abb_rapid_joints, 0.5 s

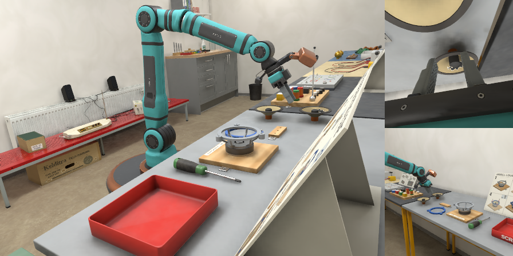R joints -27 -1 114 0 36 0, 661 307 86, 45 23 -86, -46 89 0, 39. Camera 1368 -647 346, -80 53 -30, 57 82 -8
MoveAbsJ [-27.1,-1.0,114.1,0.1,35.9,-0.3], vmax, fine, tool0;
g_MoveTo 39.2;

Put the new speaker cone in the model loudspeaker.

MoveAbsJ [-26.9,-9.8,122.2,0.0,39.1,0.0], vmax, fine, tool0;
